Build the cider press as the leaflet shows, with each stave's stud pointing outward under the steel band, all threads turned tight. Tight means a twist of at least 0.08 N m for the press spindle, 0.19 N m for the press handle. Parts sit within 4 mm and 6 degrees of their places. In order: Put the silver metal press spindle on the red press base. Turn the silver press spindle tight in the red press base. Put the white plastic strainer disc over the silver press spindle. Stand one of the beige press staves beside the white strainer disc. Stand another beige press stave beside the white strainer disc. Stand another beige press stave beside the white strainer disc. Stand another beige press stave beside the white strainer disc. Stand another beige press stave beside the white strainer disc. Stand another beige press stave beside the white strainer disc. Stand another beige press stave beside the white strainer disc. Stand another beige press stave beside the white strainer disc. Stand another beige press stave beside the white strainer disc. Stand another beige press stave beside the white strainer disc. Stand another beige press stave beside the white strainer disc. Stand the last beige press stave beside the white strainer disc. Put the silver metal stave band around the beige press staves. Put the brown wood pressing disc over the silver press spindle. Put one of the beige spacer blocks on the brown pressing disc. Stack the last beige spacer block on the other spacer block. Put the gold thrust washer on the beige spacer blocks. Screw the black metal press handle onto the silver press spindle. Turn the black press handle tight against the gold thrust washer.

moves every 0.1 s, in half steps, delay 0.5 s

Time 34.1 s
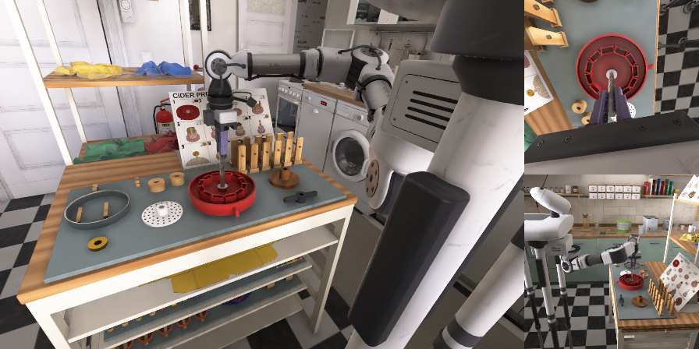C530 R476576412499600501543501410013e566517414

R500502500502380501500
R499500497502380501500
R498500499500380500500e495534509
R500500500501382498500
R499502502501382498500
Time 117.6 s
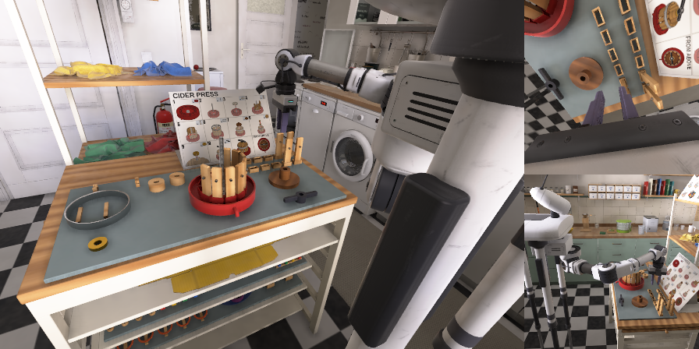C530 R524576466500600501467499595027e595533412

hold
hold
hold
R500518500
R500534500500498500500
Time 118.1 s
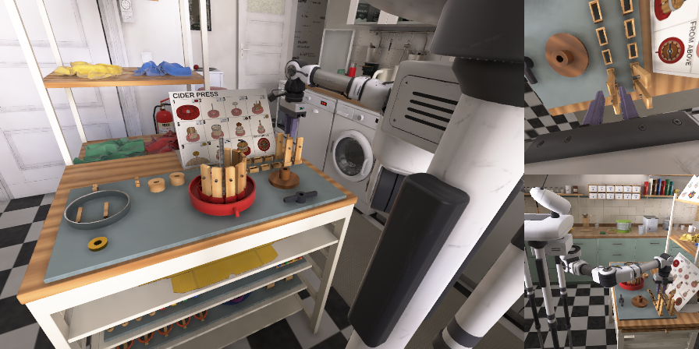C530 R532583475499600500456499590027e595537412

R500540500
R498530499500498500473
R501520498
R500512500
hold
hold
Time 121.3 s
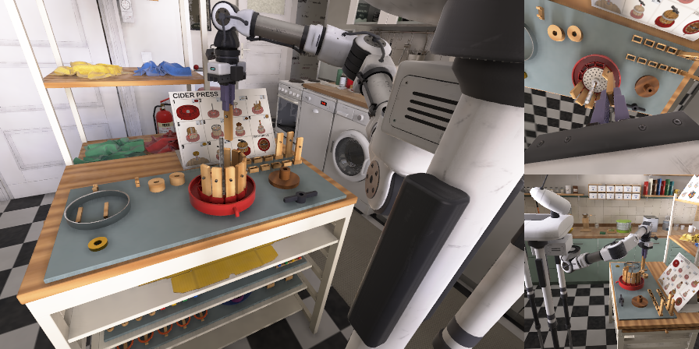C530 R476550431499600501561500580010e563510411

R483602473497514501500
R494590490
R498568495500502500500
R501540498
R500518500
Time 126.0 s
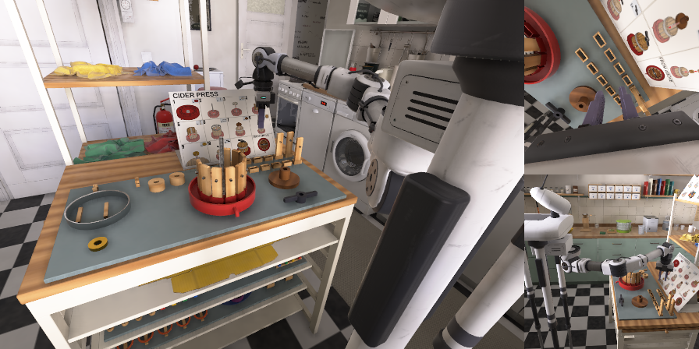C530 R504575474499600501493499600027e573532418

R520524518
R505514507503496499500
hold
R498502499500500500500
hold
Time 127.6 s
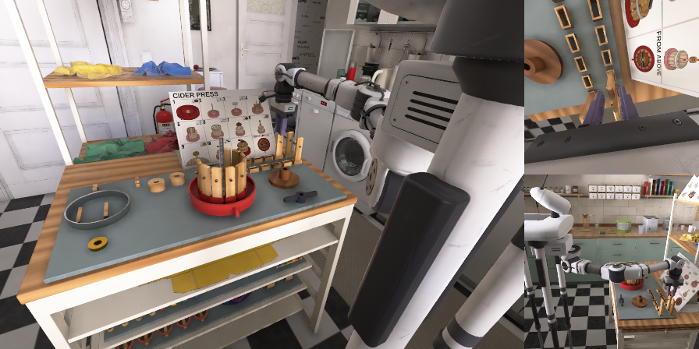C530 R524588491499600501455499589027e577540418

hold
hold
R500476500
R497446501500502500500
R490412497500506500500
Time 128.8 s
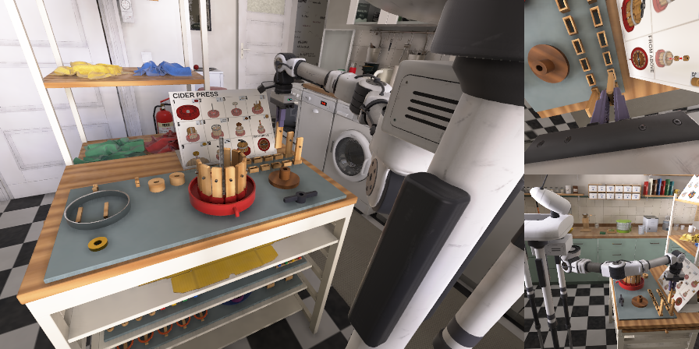C530 R522576490499600501459499591010e575534418

R396510445500564500500
R400510437500566500500
R409512429500568500500
R419512418500570500500
R431512409501570503500
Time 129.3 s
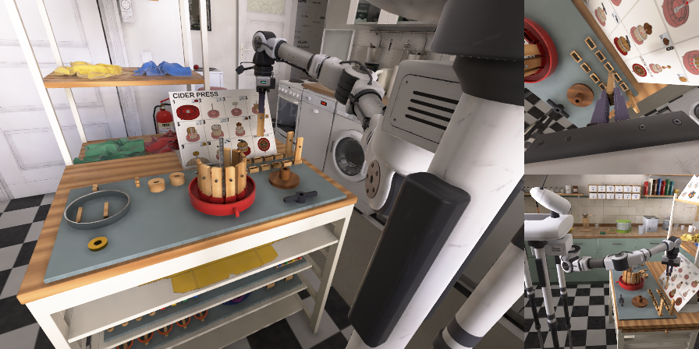C530 R501564481499600501501499600010e562528418

R440510400499568502500
R454510394499568502500
R462510389499566502500
R470510386500564500500
R473510386498564499500
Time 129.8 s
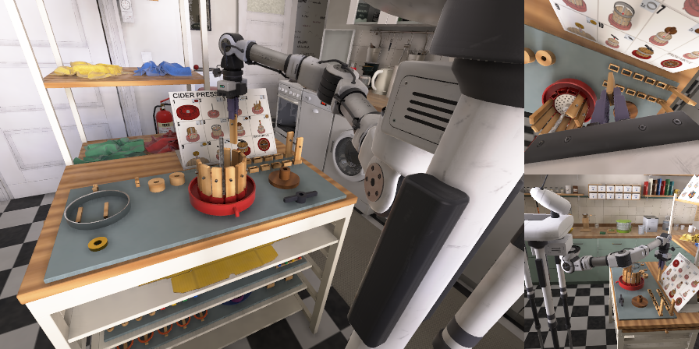C530 R477567464500600501556499583010e551527417

R473510388497562501500
R474512396499558502500
R481518417500546500500e485500499
R488526446498532499500e488506501
R494522474e495508502
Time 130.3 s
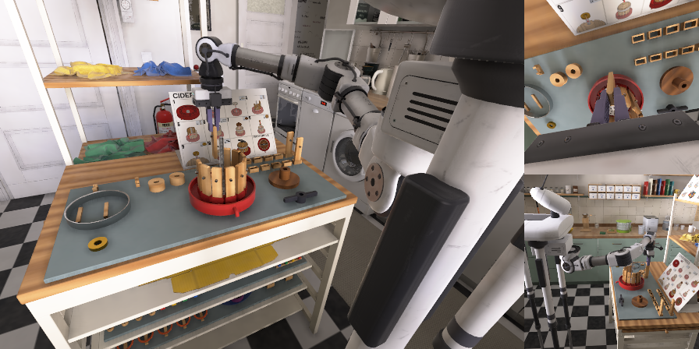C530 R465569437499600502592500539010e552526417

R498514492e499506502
hold
hold
hold
hold
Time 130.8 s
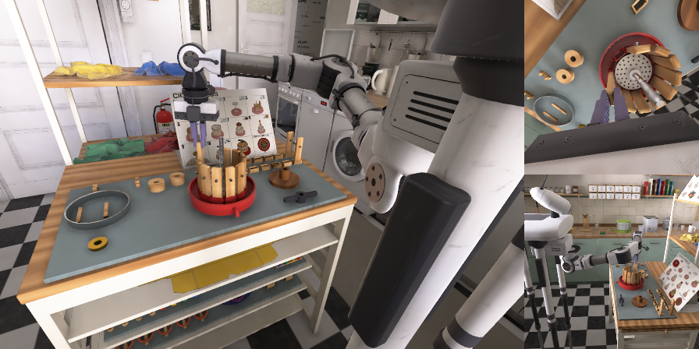C530 R459573415499600502600501498010e549524416

R500500500500502500500
R500506500
R500516500
R500524500
R500528500
R500530500
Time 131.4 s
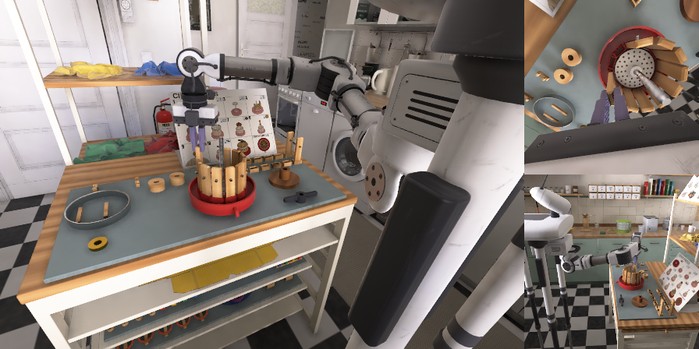C530 R459576413499600501600501494010e549525416

R500528500
R500522500500500500511
hold
hold
hold
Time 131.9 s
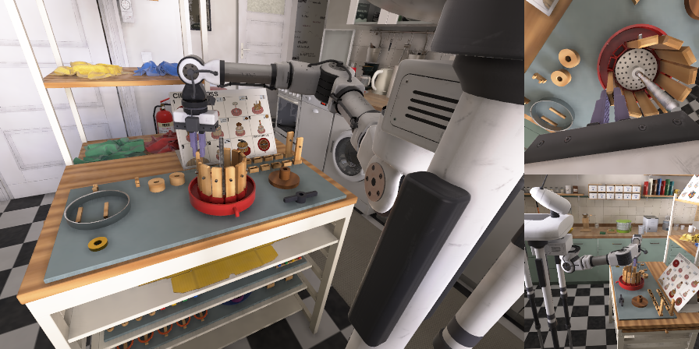C530 R459581414499600501600501493010e549526417

hold
hold
hold
hold
R502474501
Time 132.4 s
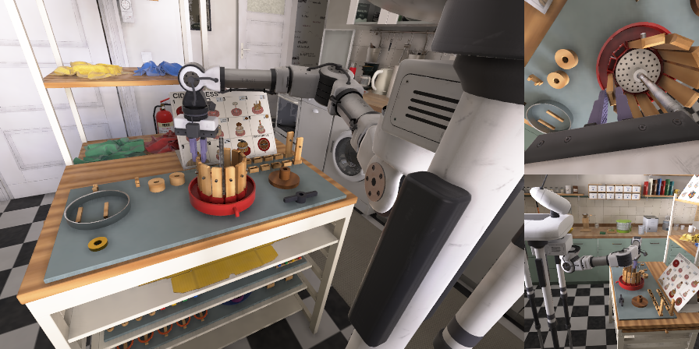C530 R459584414499600501600501493021e549528417

R506446506500496500500
R524422519502482501500
R546424538500466500500
R571450558500450500500
R586484568500440500503
R592506574500436500500
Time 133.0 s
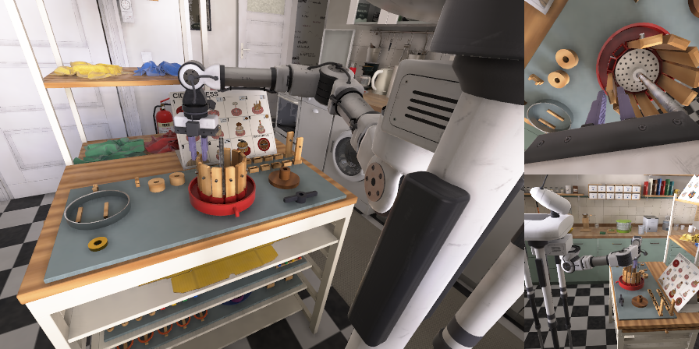C530 R459581414500600500600501494021e549528417

R592512574500434500500e580536504
R592514574500432500500
R594516575501432498500
R594514575501434498500
R592516574501434498500
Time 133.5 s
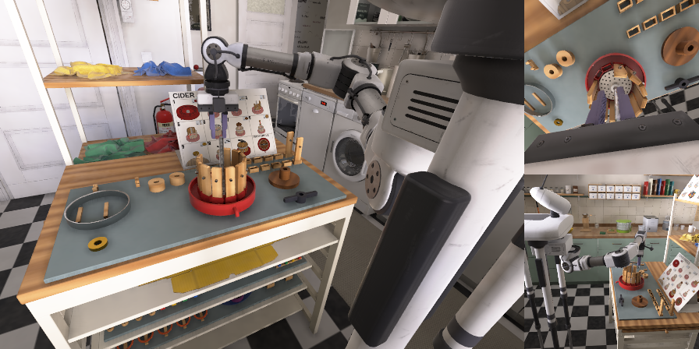C530 R472569424499600501597501525021e561524417

R592516574500434500500
R592516574500434500500
R592514574500434500500e550504483
R592514574501432498503e541492483
R594514575501432498500e535496485
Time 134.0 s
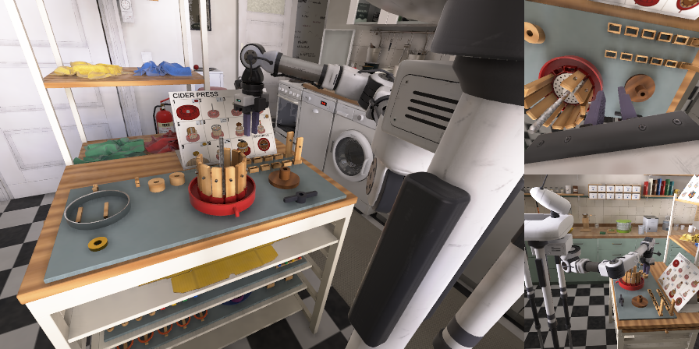C530 R496572443499600501567500574024e580531416

R594514575501434498500
R592514574500436500500
R586516568500438500500
R567522554502450501500
R545528535503466499500
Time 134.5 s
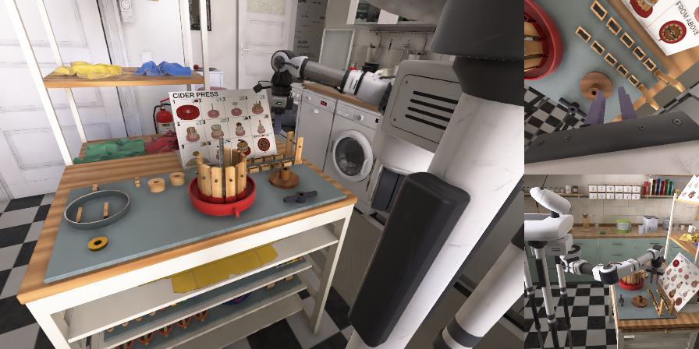C530 R521576463499600501509499600024e593534413

R520524518501482498500
R508514506
hold
hold
hold
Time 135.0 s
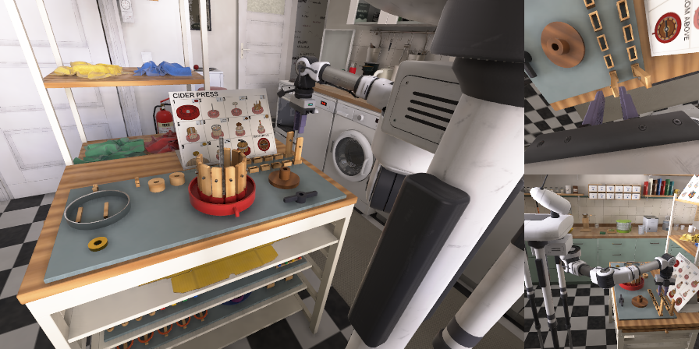C530 R541580478499600501463499593027e599537411

R498518499
R498534499
R500540500
R500532500500500500473
R500520500
R500510500
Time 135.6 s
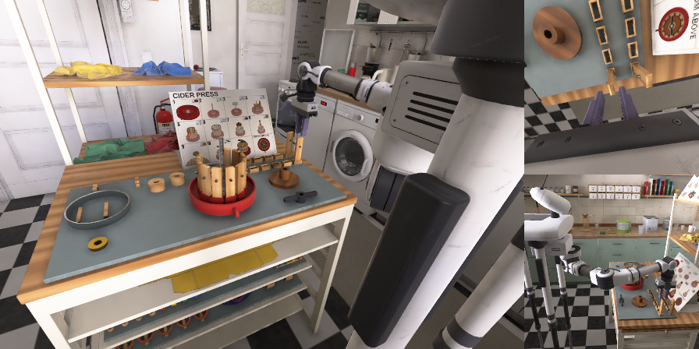C530 R544583481500600501456499590027e599538411

R500504500
hold
hold
hold
hold
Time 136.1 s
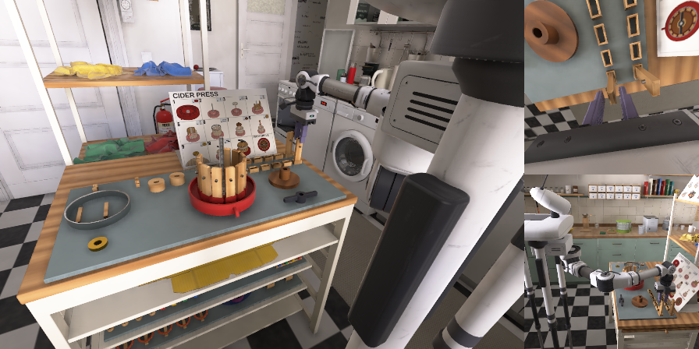C530 R543590481500600501456499590027e600542411

R500476500
R498446499
R489412499502506501500
R477396497500516500500
R451400494500534500500
R427418488500550500500
R404446485500564500500
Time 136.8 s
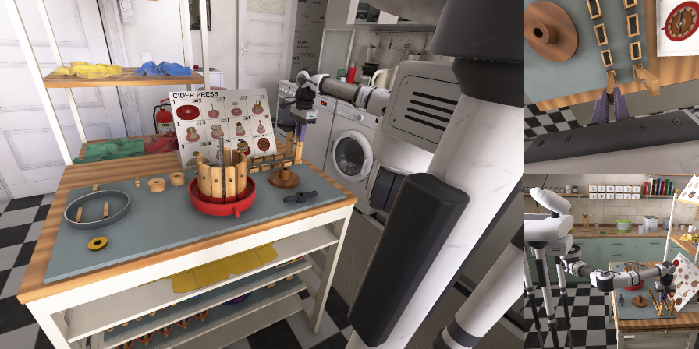C530 R543588481500600501456499590010e600542411

R392470481500572500500
R384494479500578500500
R382506478500580500500
R385510473502582501500
R390512464502582501500
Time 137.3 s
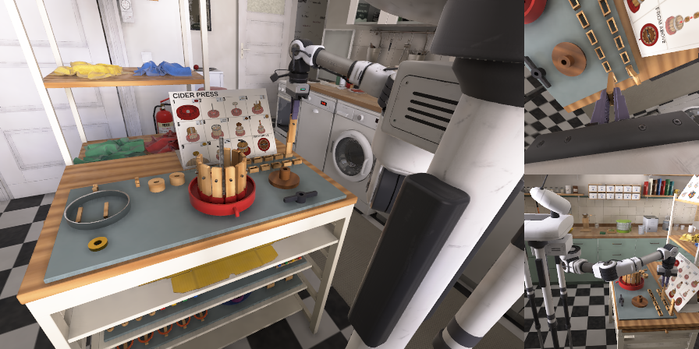C530 R532566479500600501482499598010e592530412

R398512453502582501500
R407510441499582502500
R415510430499584502500
R421510419500584500500e468500501
R430510411500582500500e478496499
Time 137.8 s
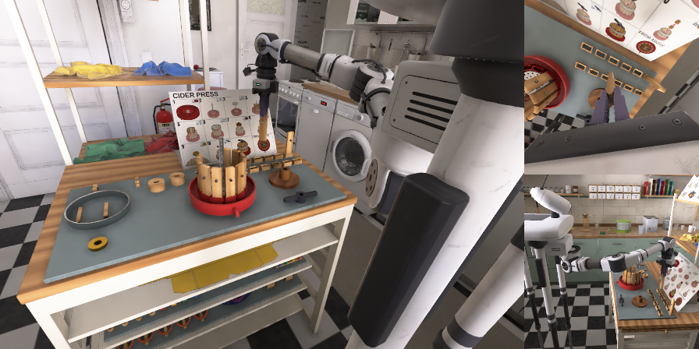C530 R503565473500600501548499588010e573526416

R436510403499580502500
R444510397499580502500
R445510396499580502500
R445510398500580500500
R450512403497574501500
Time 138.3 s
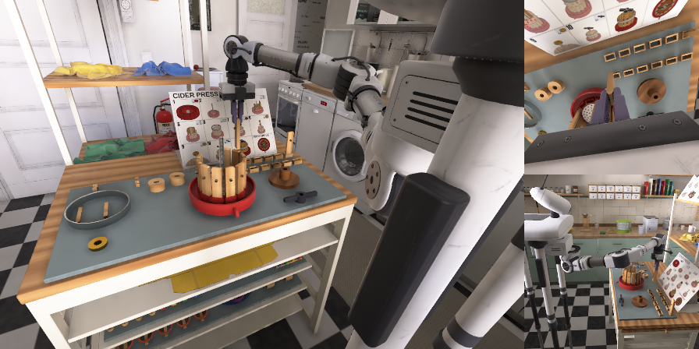C530 R481568456500600501594500534010e561525417

R462518423497558501500
R474526450499540502500
R487522477500520500500
R495514493
hold
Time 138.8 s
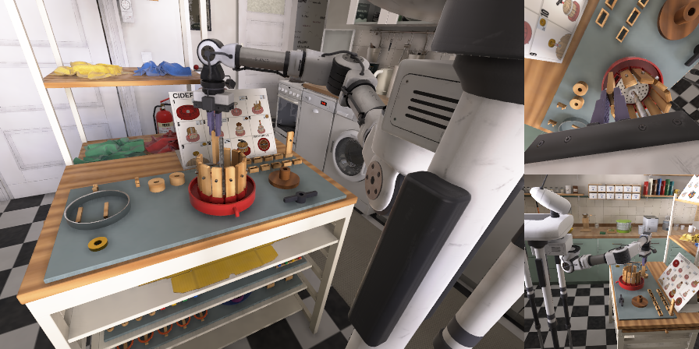C530 R466571431499600502594501466010e556521416

hold
hold
R500510500
R500522500
R500530500
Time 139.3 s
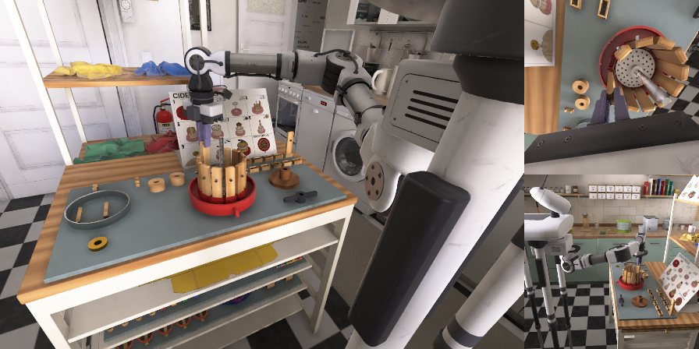C530 R461575422499600501583501445010e552520415

R500530500
R500528500
R500524500500500500511
R500516500
hold
hold
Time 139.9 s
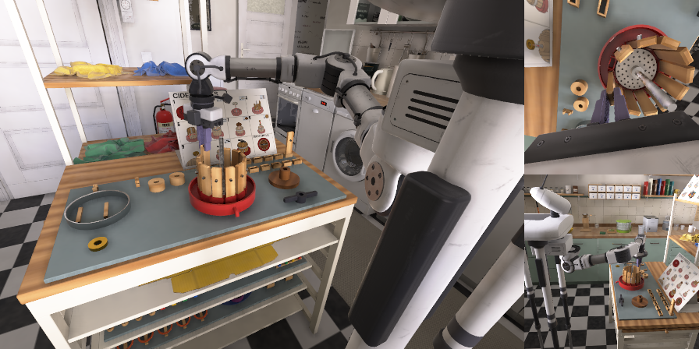C530 R461579422499600501583501445010e552522416

R500500500
hold
hold
hold
R501474503500502500500
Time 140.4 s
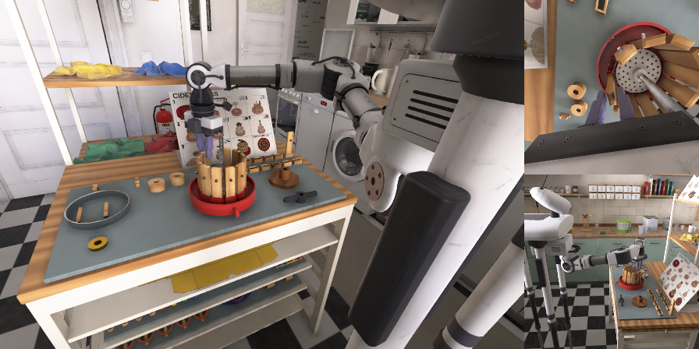C530 R461584422499600501583501445021e552524416

R506450510
R523444537500506500500
R541456567500510500500
R554478590500514500500
R559496597500516500503
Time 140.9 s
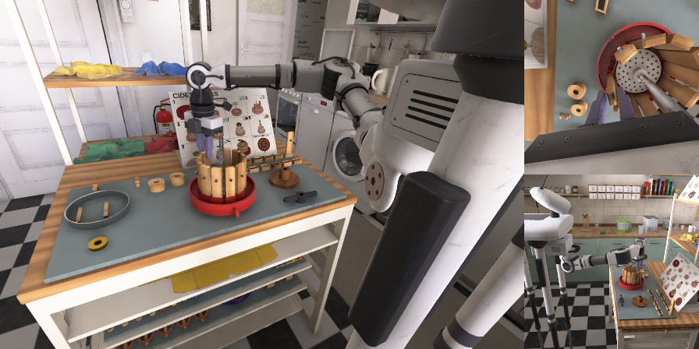C530 R461584422499600501583501445021e552524416

R561508598500518500500
R561510598500516500500
R563508595500516500500
R568508593500516500500
R575508590501516498500
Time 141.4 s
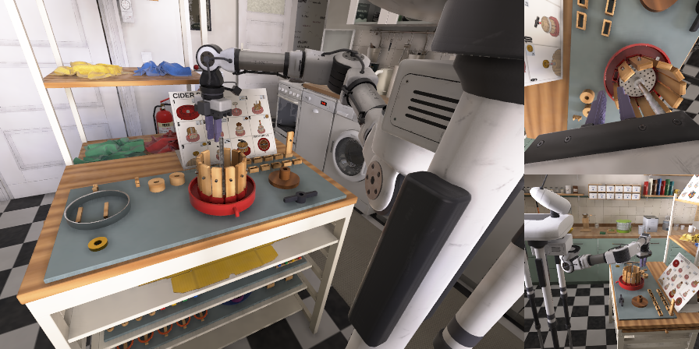C530 R468573433499600501580502440021e557520415

R579508585501516498500
R582508580502516501500
R587508576502516501500
R589508570500516500500
R592506565501516498503
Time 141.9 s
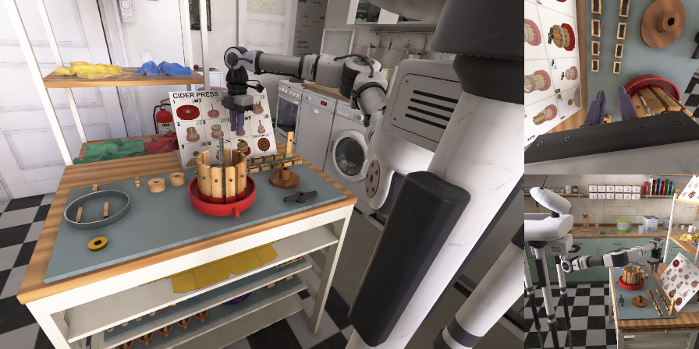C530 R483575455499600500571501430024e565523416

R596506562501516498500
R599506562500516500500
R597508561500516500500
R588510556500516500500
R568518543501512498500
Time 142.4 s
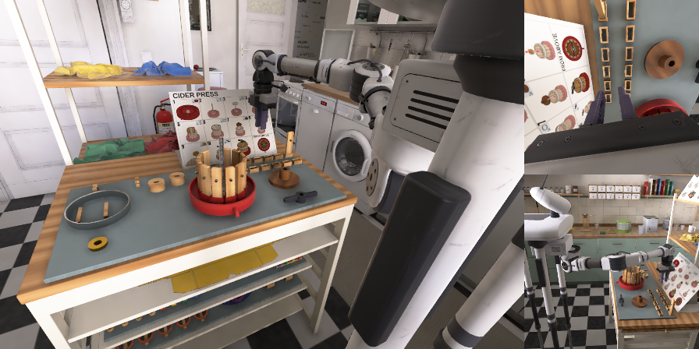C530 R506577477499600501559501420024e572526416

R544524528503508499500
R522522514
R508514506
hold
hold
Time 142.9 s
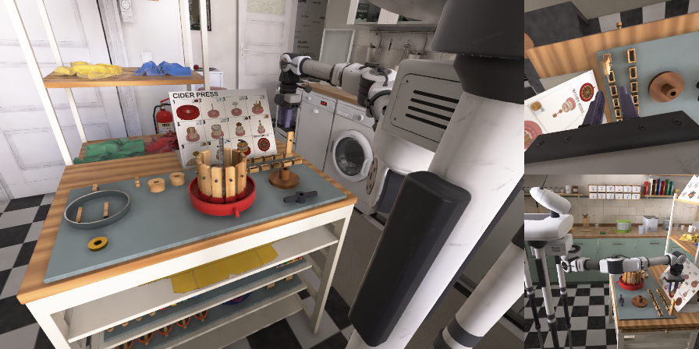C530 R530579493499600501547501412027e578528416

hold
hold
R499516497
R499532497
R500538500
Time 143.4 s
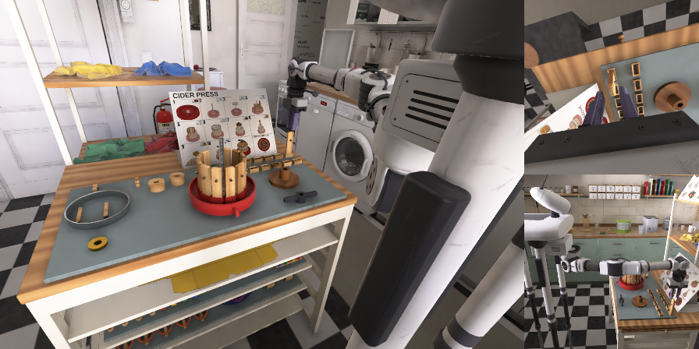C530 R536583497499600502544502410027e578531416

R500532500500500500473
R500520500
R500512500
hold
hold
hold
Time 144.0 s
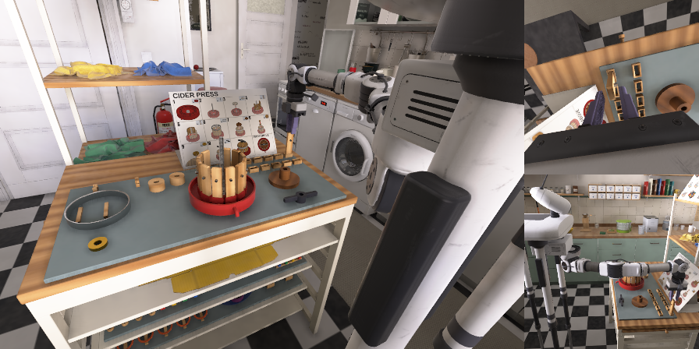C530 R536587496499600502544502410027e579533417

hold
hold
R500476500
R498450499500498500500
R492418494500490500500
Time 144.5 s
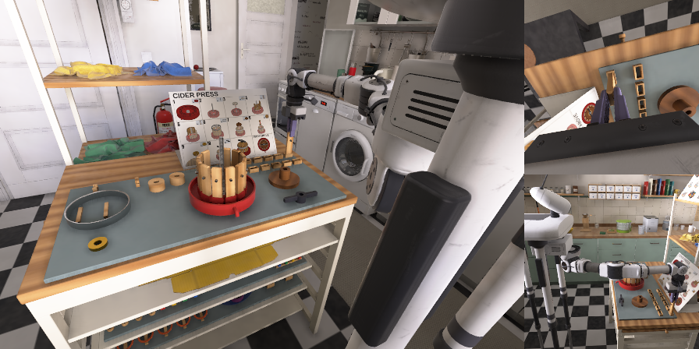C530 R536591497499600502544502410010e580534417

R483406484498478499500
R468414467498456499500
R450436449500436500500e509474491
R443456440500422500500e514482491
R442462439500420500500
R440464439498420499500
R438466438498420499500
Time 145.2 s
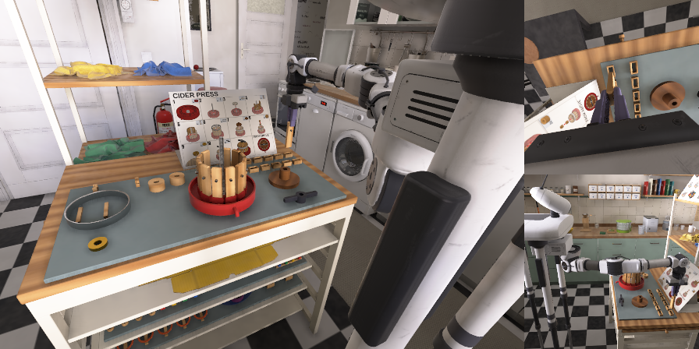C530 R535579496499600502548502413010e578528416

R440466439499420502500
R440466439499420502500
R440464439500420500500
R438464438500420500500
R438464438500420500500
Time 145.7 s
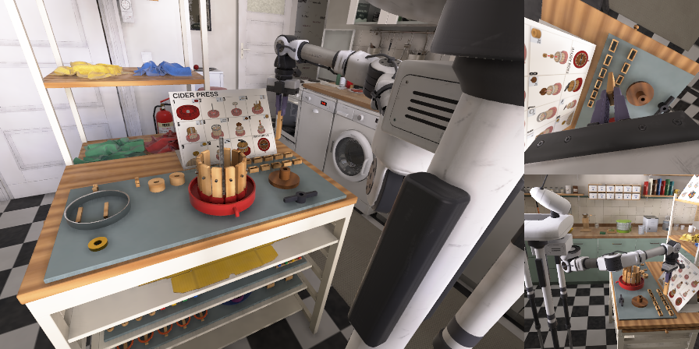C530 R521564481500600502592501461010e580522414

R440464439498420499500
R440466439498420499500
R439466440500420500500
R440466439500420500500
R440464439500420500500
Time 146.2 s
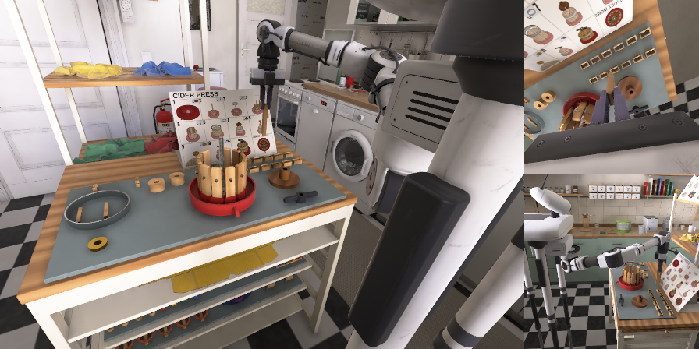C530 R505556465499600502595500530010e577518413

R440464439500420500500
R440466439500420500500
R440474439498420499500
R440488439498422499500
R444522443500428500500
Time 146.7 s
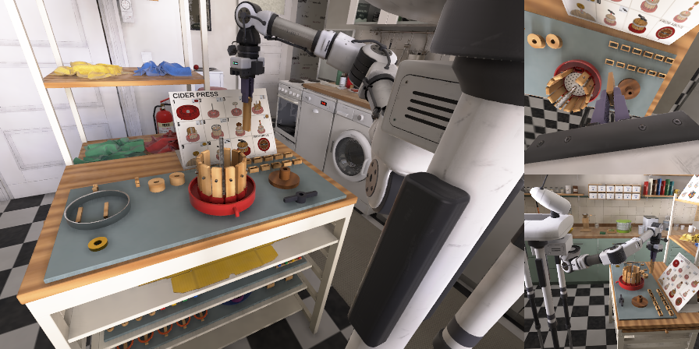C530 R490547450499600501553499585010e568515413

R453558452499436502500
R471592469499458502500
R487606486500482500500e509546516
R497610496500496500500e521532511
R501602498e518530509
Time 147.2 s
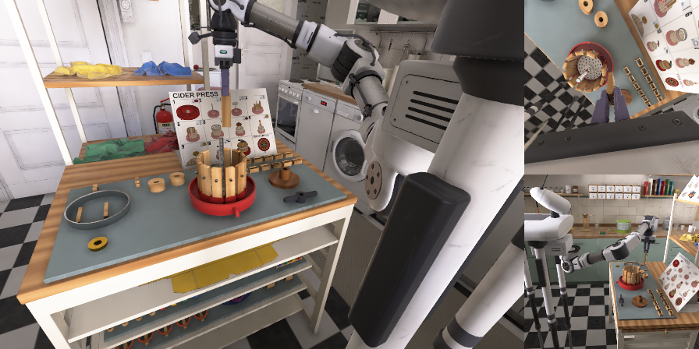C530 R476540436500600501492499600010e556514413

R501584498
R501562498
R500536500
R500516500
R500504500
